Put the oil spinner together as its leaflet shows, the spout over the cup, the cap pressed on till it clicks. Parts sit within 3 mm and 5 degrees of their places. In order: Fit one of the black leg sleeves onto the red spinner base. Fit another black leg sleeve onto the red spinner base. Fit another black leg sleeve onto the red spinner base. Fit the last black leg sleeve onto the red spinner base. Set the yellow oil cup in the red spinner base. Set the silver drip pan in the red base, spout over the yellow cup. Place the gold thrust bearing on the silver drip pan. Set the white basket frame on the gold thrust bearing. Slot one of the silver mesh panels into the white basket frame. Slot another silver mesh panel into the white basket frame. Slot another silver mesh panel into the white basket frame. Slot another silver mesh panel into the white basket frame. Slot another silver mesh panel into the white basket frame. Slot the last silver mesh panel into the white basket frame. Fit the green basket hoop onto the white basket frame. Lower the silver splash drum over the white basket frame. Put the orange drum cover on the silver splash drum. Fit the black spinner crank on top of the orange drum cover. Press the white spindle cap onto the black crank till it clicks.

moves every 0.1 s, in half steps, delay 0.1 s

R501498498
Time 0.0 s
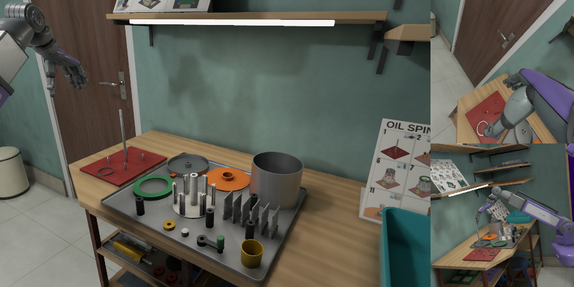C523 R379546460500600500512500599093t515490622i521603619m504605623r487605619l472601598e378511411

hold
Ri501500500r500493502l500498501
Ri502500500m501500500r500464501l501481507
Rm502500500r501442485l504457503
Rm502500500r503441464l509441481
Ri501500500r504464463l509454467
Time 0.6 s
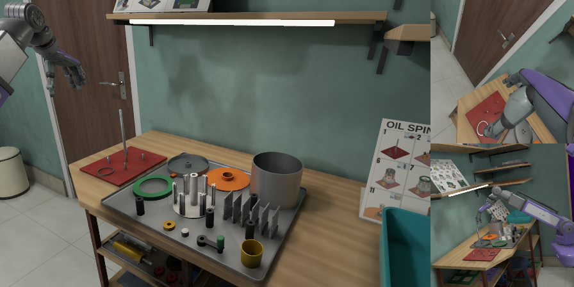C523 R379546460500600500512500599093t515490622i523603619m506605623r489546606l475556601e378511411

Rr502486474
Rl503495489
Rr501499495l501499498
Rl501499498 B500503496
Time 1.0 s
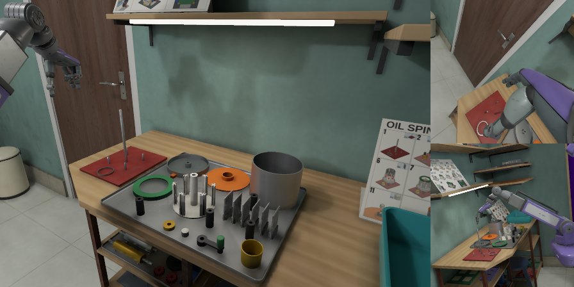C523 R379546460500600500512500599093t515490622i524603619m506605623r491532581l481533574e378511411

B500509485
Rr500499498l501499498 B500519470
B500528456
Rl501500499 B500536443
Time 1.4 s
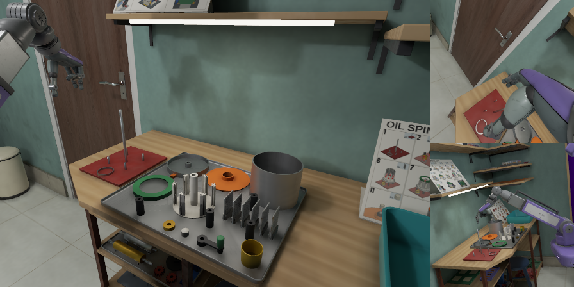C523 R384546459500600500519500598093t515490622i524603619m506605623r492531579l481532571e379511411

Rr500500499 B500542434
B501547426
B501548424
B501547426
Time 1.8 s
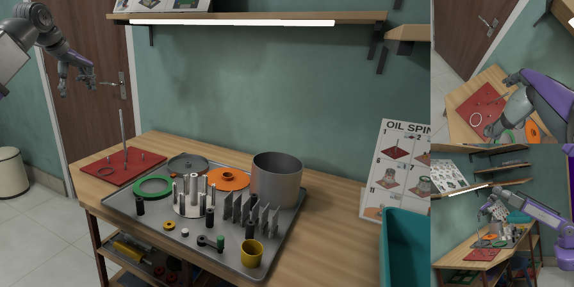C523 R396546455500600500538500592093t515490622i524603619m506605623r492531578l482532571e381511409

B501545428
B501540436
B501533447
B500526459
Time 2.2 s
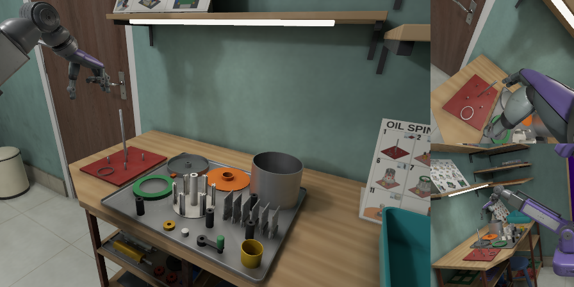C523 R406546450500600500554500584093t515490622i524603619m506605623r492531578l482532571e384511407

B499516474
B499507489
hold
hold
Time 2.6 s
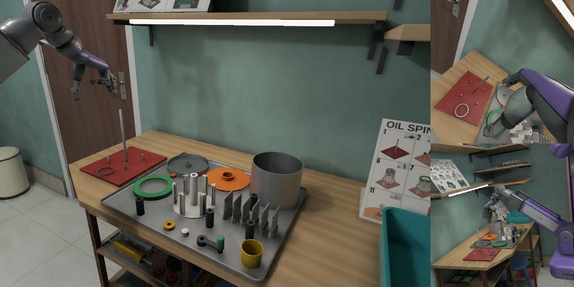C523 R409546448500600500559500581093t515490622i524603619m506605623r492531578l482532571e384511406

hold
R502494494t500502500i500499501m500498500
R508492488500498500500t500506500i500496502m500494500
R519500475500496500500t500509500i500493502m500491500
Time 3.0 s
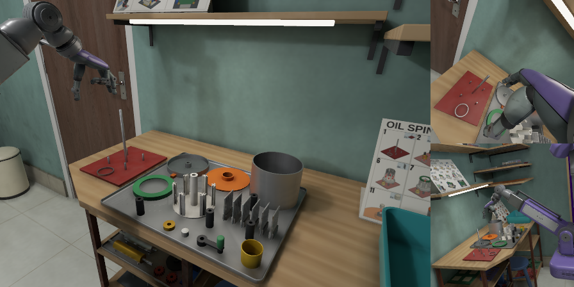C523 R409546448500600500559500581093t515491622i524603619m506604623r492531578l482532571e384510406

R532518463500492500500t500510500i500491503m500490500
R544546448500490500500t500510500i500490502m500490500
R551568440500488500500t500511500i500491502m500490500
R555578435500488500500t500511500i500491501m500489500
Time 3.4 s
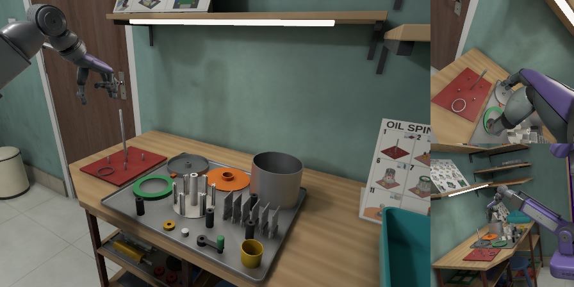C523 R416551440500600500554500584072t515504622i524591622m506591623r492531578l482532571e392517397

R558580432500488500500t500508500i500491500m500489500
R559580430500486500500t500506500i500490500m500489500
R560578428500486500500t500505500i500490500m500489500
R562576428500486500500t500505500i500490500m500495500
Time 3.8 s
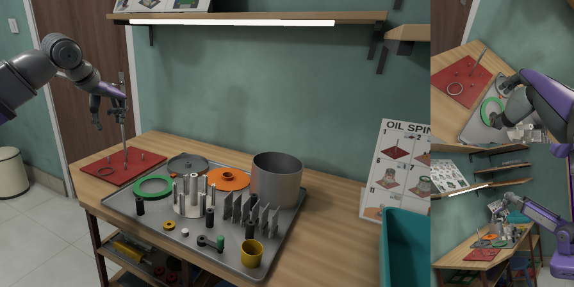C523 R429569425500600500545500589046t515515622i524577623m506575623r492531578l482532571e402531385

R562576428498486499500t500506500i500495500m500496500
R562574428499486497500t500507500i500497500
R559570430499486497500t500501499i500496499m500496499
R553568436500486500500t501515495i499489498m500489497r500499497l501500497
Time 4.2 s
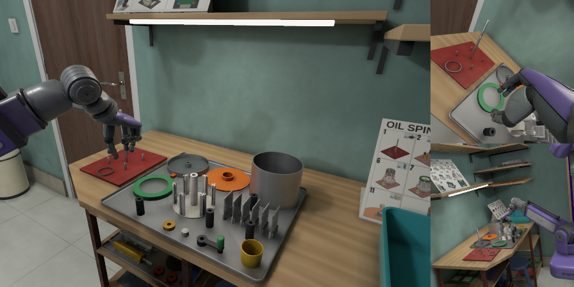C523 R441584411500600500536500593034t515522622i524570623m506571623r492531578l482532571e413543373

R544564448500488500500t500502500i499500500m501500500r499500500l501500500
R532558463498492499500t500505499i499500500m500499500r499500500
R522552474498494499500t499496502i501505501m500505501r500501501l500500502
R511538487m500503501
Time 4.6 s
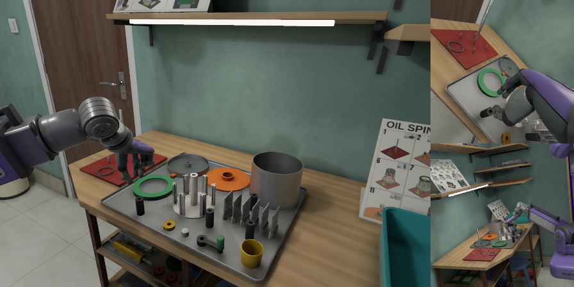C523 R448595403500600500530500596025t516528621i523568622m506568622r491531578l482532570e421553366

R505524493
R501510498i500501500
hold
hold
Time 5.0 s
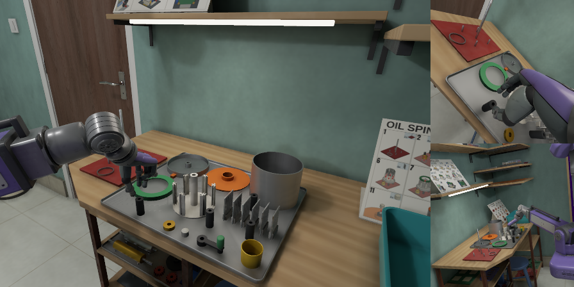C523 R449600402500600500529500596031t515525622i524570623m506570623r492532578l482532571e422555366

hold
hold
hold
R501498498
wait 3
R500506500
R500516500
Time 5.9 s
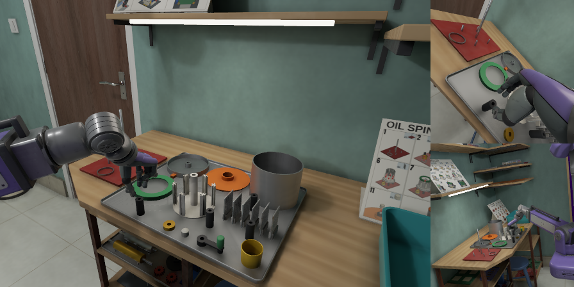C523 R449600402500600500529500596031t515525622i524570623m506570623r492532578l482532571e422555366

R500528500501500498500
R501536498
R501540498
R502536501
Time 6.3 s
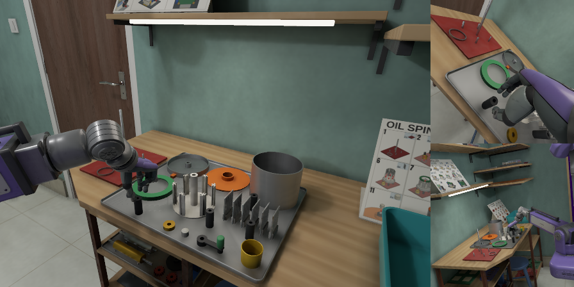C523 R449606402500600500529500596031t515525622i524570623m506570623r492532578l482532571e421561365

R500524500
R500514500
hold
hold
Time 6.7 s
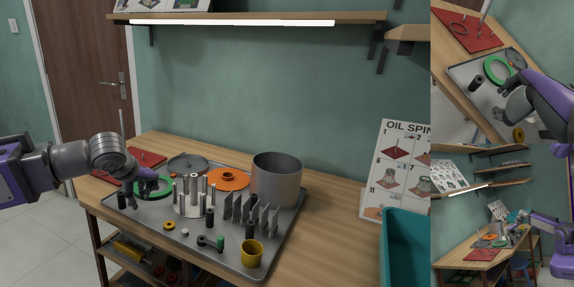C523 R449611402500600500529500596031t515525622i524570623m506570623r492532578l482532571e421564366

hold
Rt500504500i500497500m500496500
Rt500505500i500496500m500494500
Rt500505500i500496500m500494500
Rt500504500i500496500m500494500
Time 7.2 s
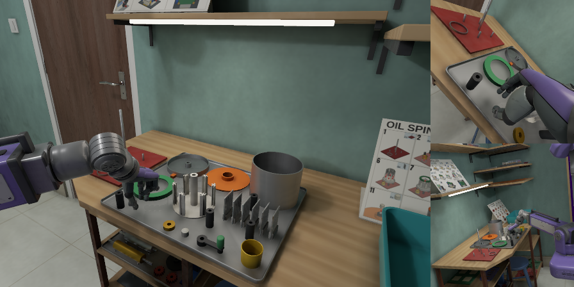C523 R449611402500600500529500596023t515529622i524567623m506566623r492532578l482532571e421564366

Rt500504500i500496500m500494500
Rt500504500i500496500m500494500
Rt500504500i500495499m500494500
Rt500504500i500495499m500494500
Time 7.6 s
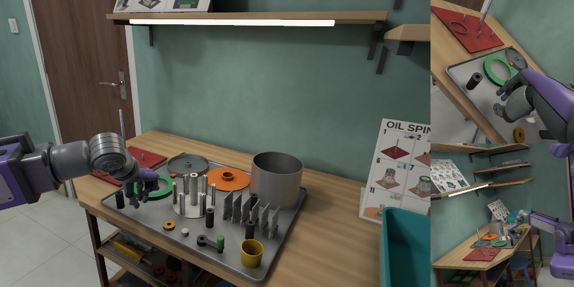C523 R449611402500600500529500596012t515533622i524562623m506558623r492532578l482532571e421564366

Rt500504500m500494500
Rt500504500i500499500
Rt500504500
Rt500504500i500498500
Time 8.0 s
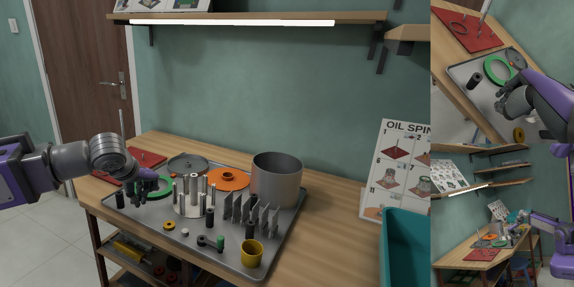C523 R449611402500600500529500596001t515539622i524559622m506552623r492532578l482532571e421564366

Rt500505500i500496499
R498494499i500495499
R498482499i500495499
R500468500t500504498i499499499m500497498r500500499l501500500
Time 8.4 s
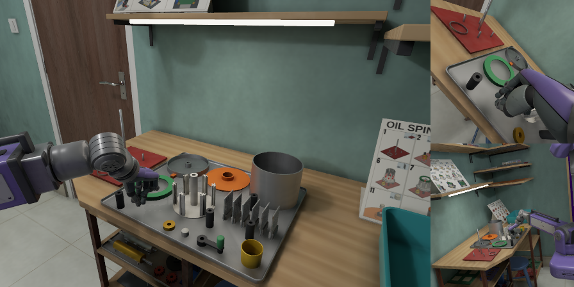C523 R449610402500600500529500596000t516542622i524554621m507552623r492532578l482532571e421563366

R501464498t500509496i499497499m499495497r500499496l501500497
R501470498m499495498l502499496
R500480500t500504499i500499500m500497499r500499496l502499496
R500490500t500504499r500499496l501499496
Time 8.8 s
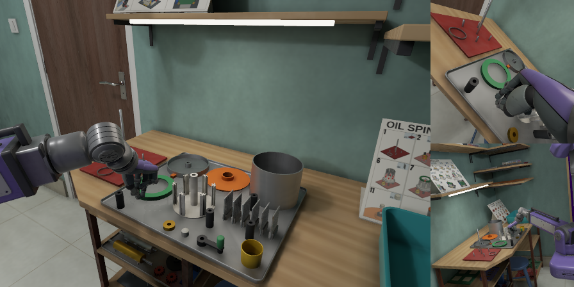C523 R449604402501600500529500596000t515544622i524553621m506551623r492531575l483531567e421558366

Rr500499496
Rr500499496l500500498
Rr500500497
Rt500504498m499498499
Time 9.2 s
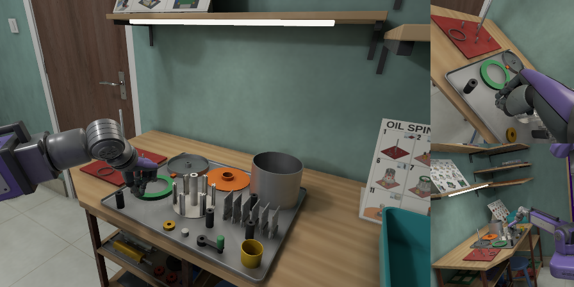C523 R449603402500600500529500596000t515543622i524553621m507551623r492530571l483531563e421558366

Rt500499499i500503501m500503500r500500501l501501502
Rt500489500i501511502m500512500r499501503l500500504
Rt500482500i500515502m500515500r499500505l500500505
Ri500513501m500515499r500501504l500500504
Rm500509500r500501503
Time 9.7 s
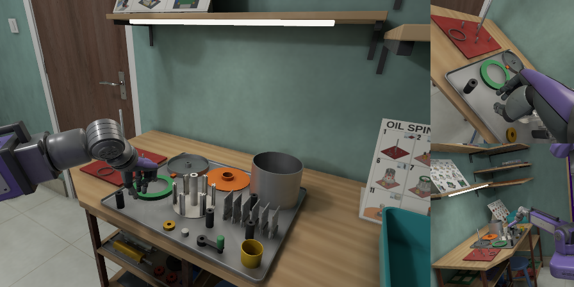C523 R449603402500600500529500596024t515528622i524568623m507567623r491530576l482530568e421558366

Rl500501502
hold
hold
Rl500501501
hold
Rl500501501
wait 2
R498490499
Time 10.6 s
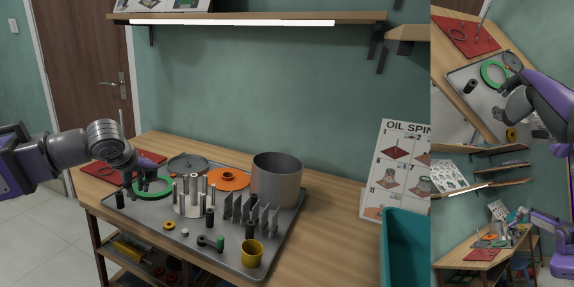C523 R449603402500600500529500596031t515525622i524571623m507571623r491531578l482532570e421558366

R495482502499502502500
R488476509498506506500
R479474516498512512500
R469478523498518518500
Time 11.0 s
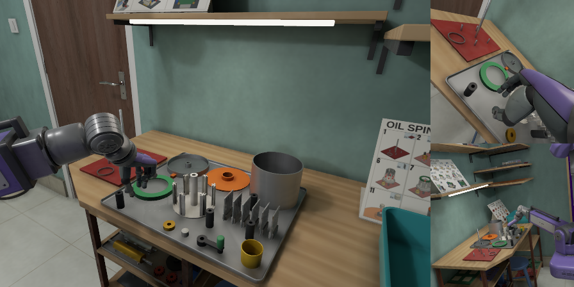C523 R446599404495600499534502594031t515525622i524571623m507571623r491531578l482532570e420555367

R459486526498520523500
R458490521499516527500
R461492514498510529500
R471500504499506525500
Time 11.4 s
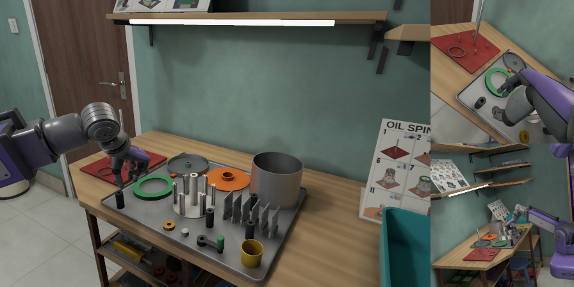C523 R439597408480598499542510590031t515525622i524571623m507571623r491531578l482532570e418552371

R481510500500500519500
R490516499500498511500
R496514499
R498508499
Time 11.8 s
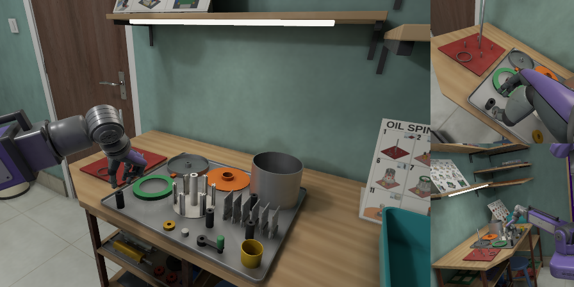C523 R436600408471596499541513590031t515525622i524571623m507571623r491531578l482532570e420554372

hold
hold
hold
R498508499
R496516501
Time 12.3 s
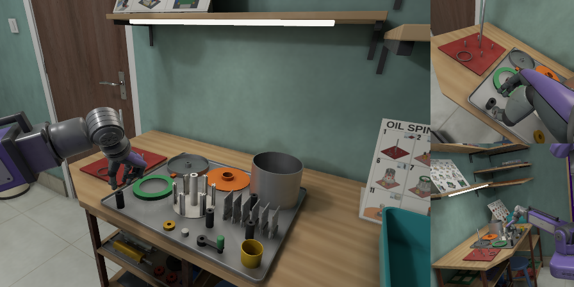C523 R435601408471596499541513590031t515525622i524571623m507571623r491531578l482532570e420555372

R493530502499502502500
R490536503
R490538505
R490534505
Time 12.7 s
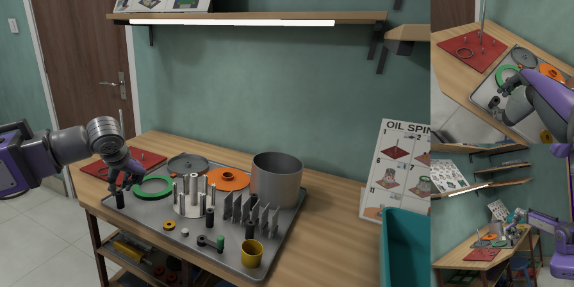C523 R434608409470595499541514590031t515525622i524571623m507571623r491531578l482532570e418561372

R493524502
R496514501
R498506499
hold
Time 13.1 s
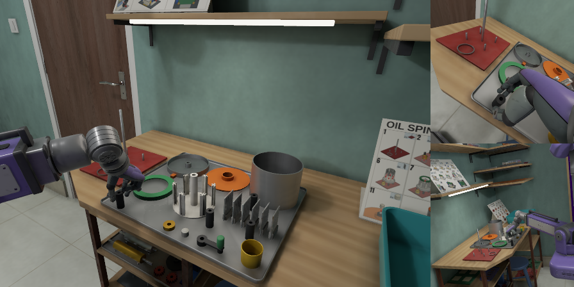C523 R433611409470595499541514590031t515525622i524571623m507571623r491531578l482532570e417564372

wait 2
Rt500503500i500497500m500496500
Rt500504500i500495500m500494500
Rt500504500m500494500
Rt500504500i500495500m500494500
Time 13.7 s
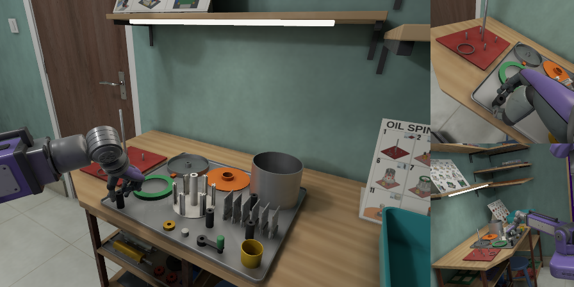C523 R433611409470595499541514590022t516528622i524566623m507565623r491531578l482532570e417564372

Ri500495500m500494500
Rt499503500i500495499m500494499
Rt499499500i500495499m500499499
hold
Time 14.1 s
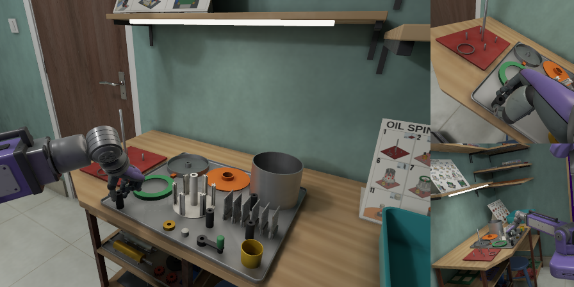C523 R433611409470595499541514590017t515529622i524561622m507561623r491531578l482532570e417564372

Rt500505499i499501500m499497499
Rt501512497i499500500m499494498r500499497l501500498
Rt501510498m500495499r500499496l502499496
Rt501506498r500499496
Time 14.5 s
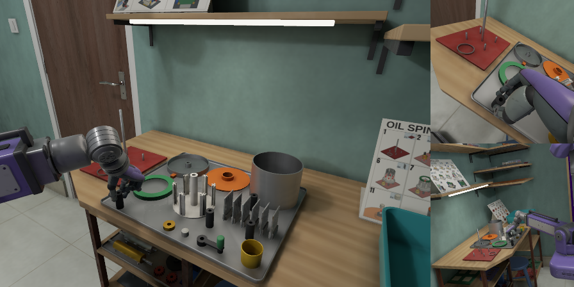C523 R433611409470595499541514590015t515531622i524562623m506561623r491531576l482532568e417564372

R500498500t501506498i499496499m500494498r500499496l501499496
R500494500t500508497i499495499m499493497r500499496l501499496
R498482499t500509497r500499496l501500496
R498468499r500499496l501500496
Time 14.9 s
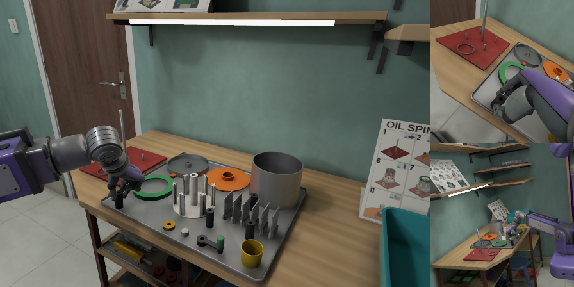C523 R433610409470595499541514590015t516531622i523562623m506560623r492530572l483530563e417563372

R499464497r500499496l501500497
R501470498r500499496l501500497
R501480498r500499496
R500490500
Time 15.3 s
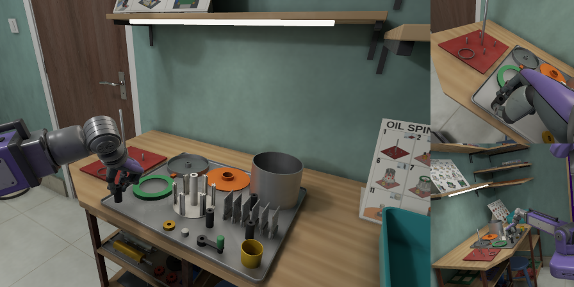C523 R433604409470596499542514590015t516531622i523562623m506560623r492528567l484531558e417558372

Rt499509497r500500497l500500499
hold
hold
R499490504r500501497
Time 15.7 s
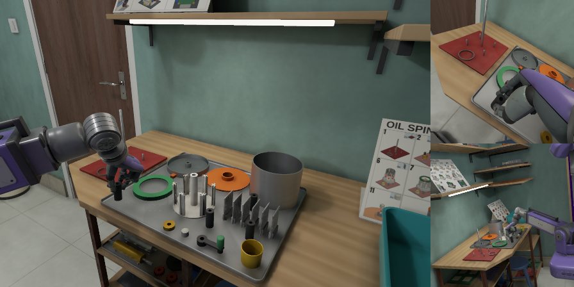C523 R433604409470595499541514590015t515531621i523561623m506560623r492528565l483531557e417558372

R499480510
R499472534
R499472557503500499500t500510497
R498480589
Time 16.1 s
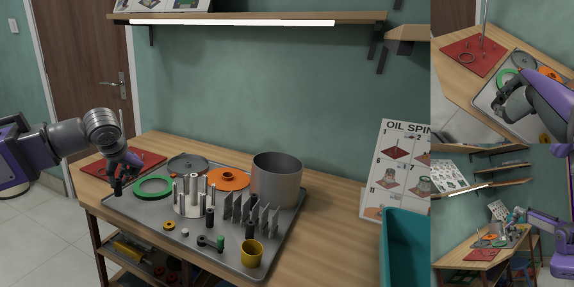C523 R433600413470596499541514590015t515531621i523561623m506560623r492529564l483531556e417554378

R498490607503500497500
R497496622503498497500t500511496i499495498m500493497
R496496624505498498500t500512496
R496496624505500498500
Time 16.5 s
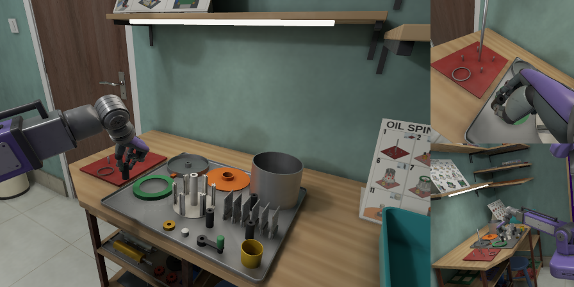C523 R432598438472596500541512591014t515531621i523561622m506560623r492529564l483531556e418553397

R497494622505500498500
R496488624505500498500
R496486619505500498500
R497486611505500498500
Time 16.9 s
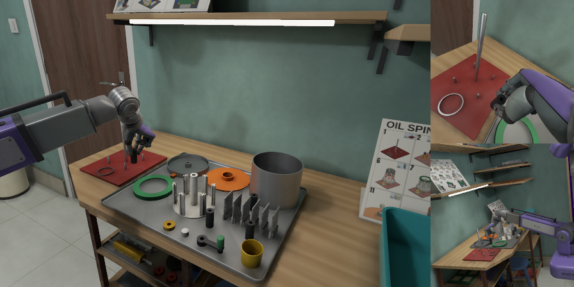C523 R432596462473596502540509591014t515531621i523561622m506560623r492529564l483531556e419551417

R497492599
R498504578
R497516556503500499500
R499522532
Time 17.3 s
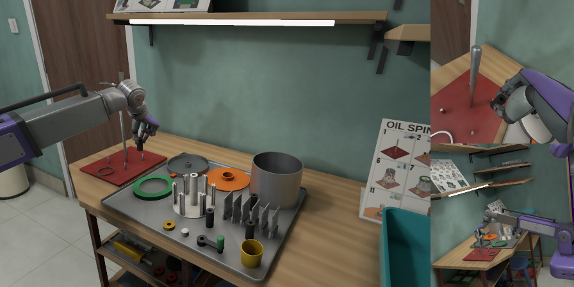C523 R431596478474596503540508591014t515531621i523561622m506560623r492529564l483531556e420551432

R500518513503500499500
R499510502
hold
hold
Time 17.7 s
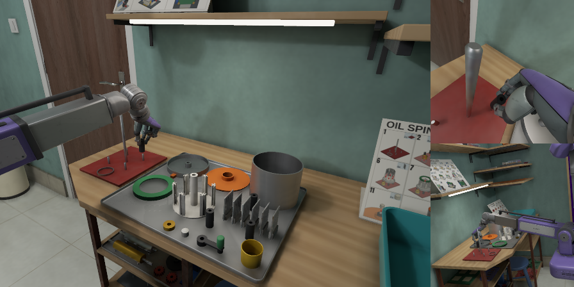C523 R431600481474597504540507591014t515531621i523561622m506560623r492529564l483531556e420554434

Rt499511497m500492497
hold
hold
hold
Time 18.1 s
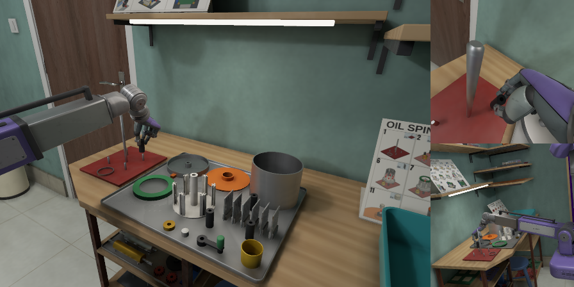C523 R431600481475597504540507591014t514531622i523561622m506560623r492529564l483531556e420554434

R501496496
hold
hold
hold
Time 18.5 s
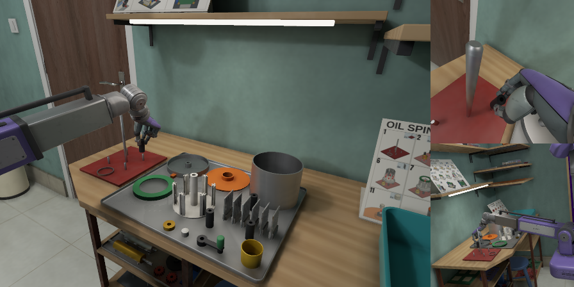C523 R431599481475597504540507591014t514531622i523561622m506560623r492529564l483531556e420554433

hold
R498500499494500492500
R498502499488500485500
R498506499489500488500
R501508498494500494500
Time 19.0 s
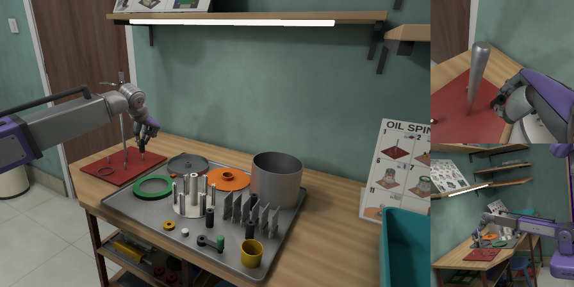C523 R431600481481598498541509591014t514531622i523561622m506560623r492529564l483531556e417553436

R501510498i500496500m499491496
R498510499
R498510499
R499510497
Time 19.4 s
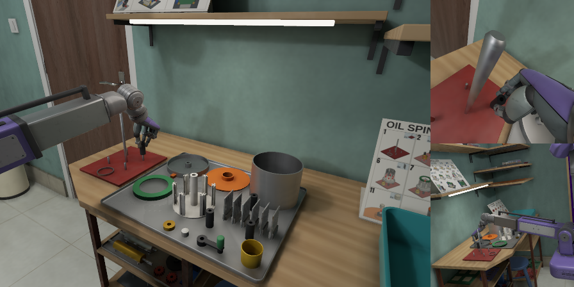C523 R431602481482598498541510591014t514531622i524561623m506560623r492529564l483531556e417555436

R501510498
R501510498
R501510498
R499508497t501512496i499496499
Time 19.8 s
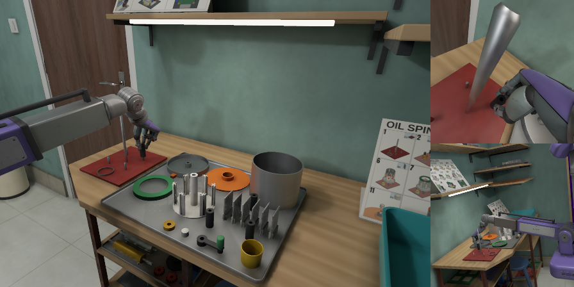C523 R431605481482598498541510591014t514531622i524561623m506559623r492529564l483531556e417557436

R499508497
R499510497
R501510498
R501510498
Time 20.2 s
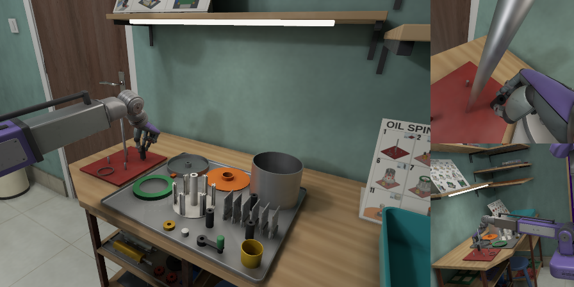C523 R431607481482598498541510591014t515531622i523561623m506559623r492529564l483531556e417559436

R501508498
R499506497
hold
R501500498
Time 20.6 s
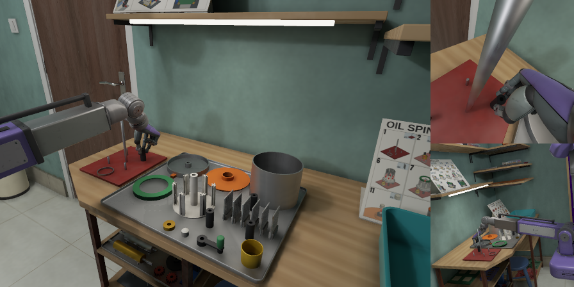C523 R431609481482598498541510591014t515531622i523561623m506559623r492529564l483531556e416560436

hold
hold
hold
Rt500506498i500498499m500495498r500500499
Rt500500499i500499500m500499500r499500500
